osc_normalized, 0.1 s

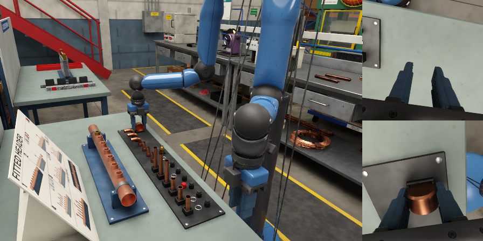R 382 -322 20, 0 0 -100, -100 -9 0, 44. L 320 456 128, 0 0 -100, -9 100 0, 32. Base. Camera 647 860 555, -36 -85 -38, -93 38 2

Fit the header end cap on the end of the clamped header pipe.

[0.020, 0.000, 0.042, 0.000, 0.000, 0.000, 0.28, 0.000, 0.000, 0.000, 0.000, 0.000, 0.000, 0.31, 0.000, 0.000, 0.000]
